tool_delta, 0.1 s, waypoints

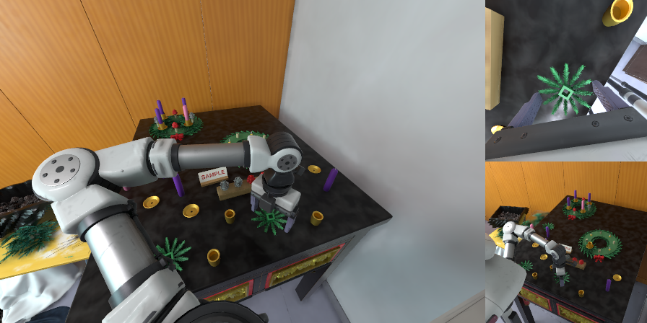R 79 415 275, 0 100 0, 79 0 -61, 97. Base. Head -18 38. Camera 472, 0 62 79, 100 0 0

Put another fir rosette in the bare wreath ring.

R530487441500500517497 B500500500 E503499
